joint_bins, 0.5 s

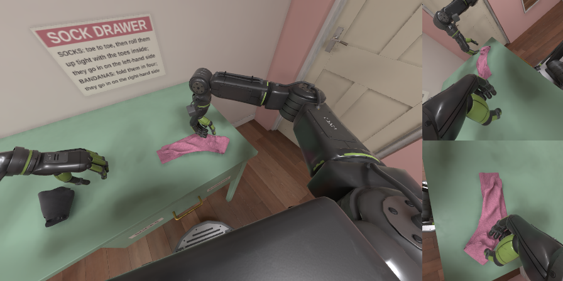R joints 81 30 -82 89 82 -91 1, 468 -133 268, -32 -48 -82, 45 69 -57, 31, tips 15 24 124, 21 70 125, 4 70 125, -13 71 122, -28 72 109. L joints 29 68 -22 114 102 -79 -46, 378 274 296, 1 0 -100, -19 98 -1, 31, tips 15 -24 124, 21 -70 125, 4 -70 125, -12 -70 122, -28 -73 109. Torso joints 399. Base. Head -18 52. Camera 94 -22 722, 58 -19 -79, -31 -95 0

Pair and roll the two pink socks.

124 143 134 145 125 139 132 80 128 130 128 128 127 128 128 128 128 128 128 128 128 128 128 128 128 128 128 128 128 128 84 128 128 128 128 128 128 128 128 128 128 128 128 128 128 128 128 128 128 128 128 128
